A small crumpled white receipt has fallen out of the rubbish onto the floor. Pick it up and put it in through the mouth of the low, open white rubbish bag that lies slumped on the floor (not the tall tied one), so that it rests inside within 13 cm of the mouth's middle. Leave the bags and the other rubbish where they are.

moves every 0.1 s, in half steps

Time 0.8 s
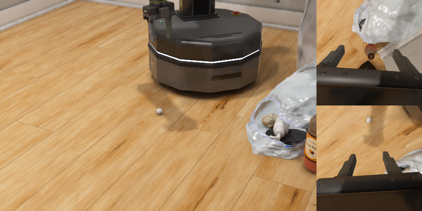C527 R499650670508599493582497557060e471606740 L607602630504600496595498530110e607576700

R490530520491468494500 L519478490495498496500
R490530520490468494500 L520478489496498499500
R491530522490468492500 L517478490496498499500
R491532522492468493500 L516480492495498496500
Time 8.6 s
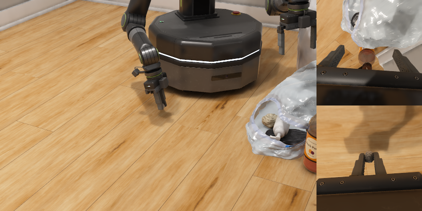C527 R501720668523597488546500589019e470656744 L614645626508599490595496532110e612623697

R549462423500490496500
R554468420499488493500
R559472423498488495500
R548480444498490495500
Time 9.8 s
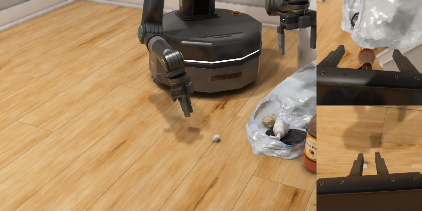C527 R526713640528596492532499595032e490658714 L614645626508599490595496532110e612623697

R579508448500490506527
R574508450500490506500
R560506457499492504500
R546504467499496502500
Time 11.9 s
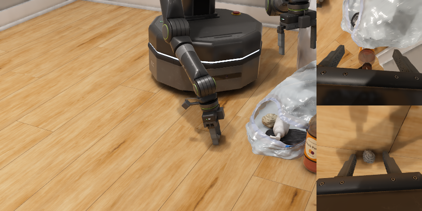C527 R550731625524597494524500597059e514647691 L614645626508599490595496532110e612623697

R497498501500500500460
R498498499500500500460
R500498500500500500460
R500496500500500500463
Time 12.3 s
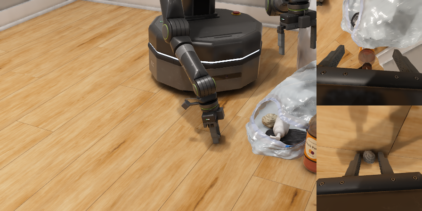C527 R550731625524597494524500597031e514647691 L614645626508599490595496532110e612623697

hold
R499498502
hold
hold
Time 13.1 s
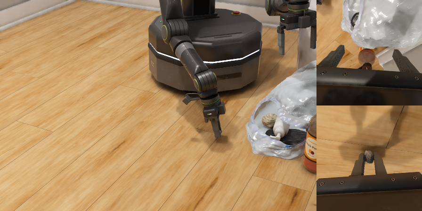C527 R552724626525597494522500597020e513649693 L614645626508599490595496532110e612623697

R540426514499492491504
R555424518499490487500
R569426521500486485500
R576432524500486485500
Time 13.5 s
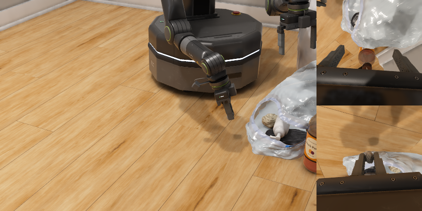C527 R565708630535594496514499599019e516651699 L614645626508599490595496532110e612623697

R579438523498486484500
R575448524497488486500
R567456521498490488500
R553466517500494494500
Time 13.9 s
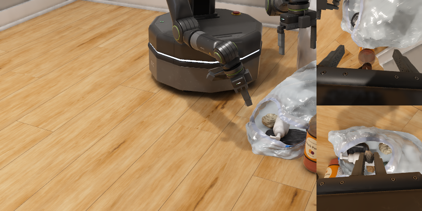C527 R580697634544590498505500600019e524651701 L614645626508599490595496532110e612623697

R539476511500496496500
R521486506
hold
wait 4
R499500502
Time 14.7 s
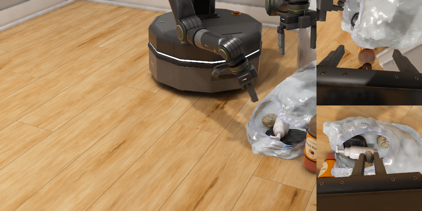C527 R584695636545589498504500600019e527650702 L614645626508599490595496532110e612623697

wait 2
R500498500
hold
R500502500
R508516501
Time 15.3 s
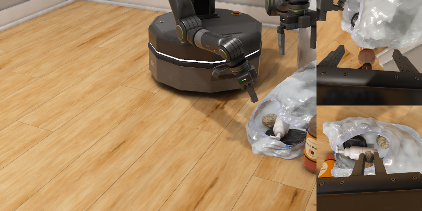C527 R584696636545589498504500600019e527650702 L614645626508599490595496532110e612623697

R519534501
R530552501499498497500
R534564501
R534566501
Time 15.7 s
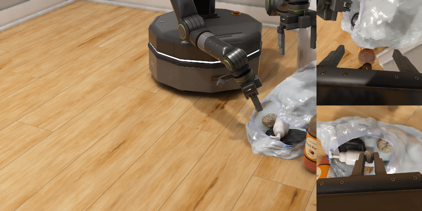C527 R590707636546589499503500600019e530648700 L614645626508599490595496532110e612623697

R534562501
R530554501
R523544501
R517532500
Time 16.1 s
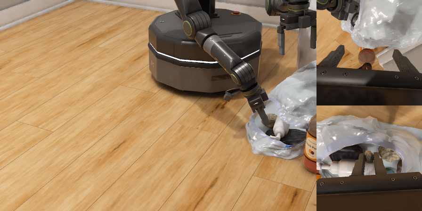C527 R597720636546589499503500600019e535642693 L614645626508599490595496532110e612623697

R513522501
R506510500
hold
hold
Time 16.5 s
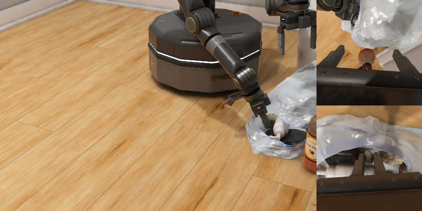C527 R599723636546589498503500600019e537638689 L614645626508599490595496532110e612623697

hold
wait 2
R499496504
hold
R499496502
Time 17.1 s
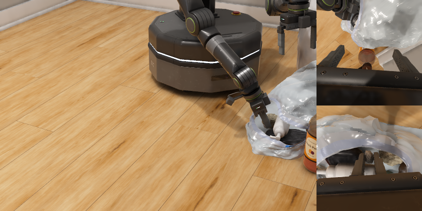C527 R599723636546589498503500600019e537638689 L614645626508599490595496532110e612623697

hold
hold
R499498502500500500511
hold
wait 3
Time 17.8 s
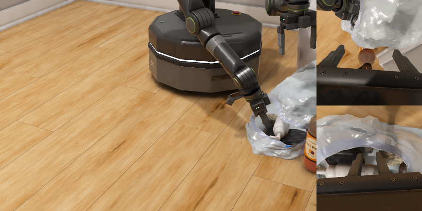C527 R599723636546589498503500600030e537638689 L614645626508599490595496532110e612623697

hold
hold
hold
R495488502
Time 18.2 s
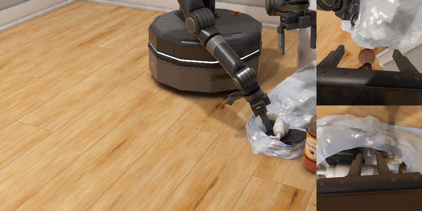C527 R598723636546589498503500600030e537638689 L614645626508599490595496532110e612623697

R486472503
R478454502
R470438501
R462426502
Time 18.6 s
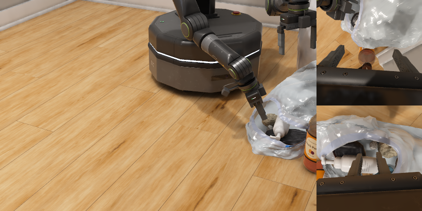C527 R593711636546589498503500600030e532646697 L614645626508599490595496532110e612623697

R458418502
R456418502
R461426501
R470438501
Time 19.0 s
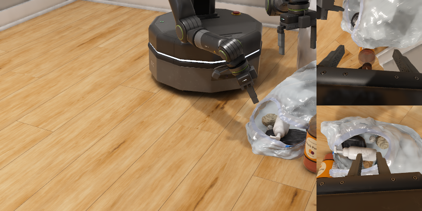C527 R584695637546589498504500600030e527650703 L614645626508599490595496532110e612623697

R477450499
R484468502
R493486501
hold
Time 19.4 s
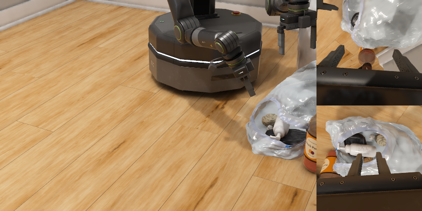C527 R581689637546589498503500600030e525651703 L614645626508599490595496532110e612623697

hold
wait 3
R501500498
hold
hold
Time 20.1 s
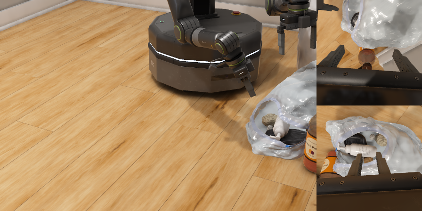C527 R581689636546589498503500600030e525651703 L614645626508599490595496532110e612623697

hold
hold
hold
hold
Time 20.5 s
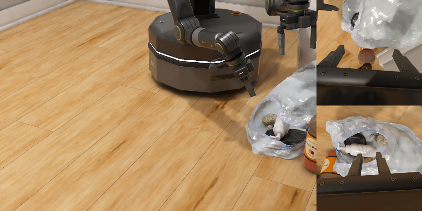C527 R581689636546589498503500600030e525651703 L614645626508599490595496532110e612623697

hold
hold
hold
hold
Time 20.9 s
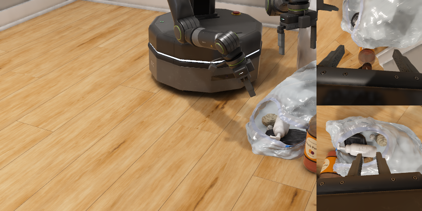C527 R581689636546589498503500600030e525651703 L614645626508599490595496532110e612623697

done
